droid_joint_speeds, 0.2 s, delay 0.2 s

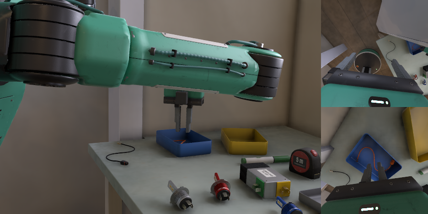R joints 78 49 -79 87 81 -91 35, 657 -331 63, 1 0 -100, 4 -100 0, 19. L joints 106 10 -88 78 -76 97 -111, 605 -38 272, 0 0 -100, 0 -100 0, 110. Torso joints 561. Camera -456 -581 345, 94 27 -19, 28 -96 2

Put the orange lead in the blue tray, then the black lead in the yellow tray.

[0.00, -0.04, 0.08, 0.44, 0.04, -0.13, 1.22, 0.78, 0.00, 0.00, 0.00, 0.00, 0.00, 0.00, 0.00, 0.00, 0.000]
